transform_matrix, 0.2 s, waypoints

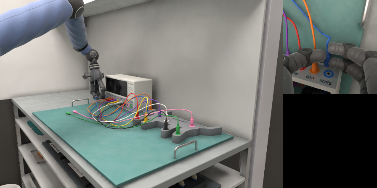R 884 31 936, -2 -25 -97, 24 94 -25, 3, tips 0 -18 159, 15 5 161, -15 9 161. Base. Camera -10 -1005 1230, 76 61 -19, 63 -78 0
matrix: -0.970 0.241 -0.023 0.884 0.239 0.938 -0.251 0.031 -0.039 -0.249 -0.968 0.936; gripper: 0.003; thumb: 0.000 -0.018 0.159; index: 0.015 0.005 0.161; middle: -0.015 0.009 0.161
base: 0.000 0.000 0.000

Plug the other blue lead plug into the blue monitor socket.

matrix: -0.972 0.232 0.050 0.890 0.210 0.939 -0.271 0.034 -0.110 -0.253 -0.961 0.934; gripper: 0.000; thumb: 0.000 -0.002 0.151; index: 0.015 -0.009 0.152; middle: -0.015 -0.003 0.154
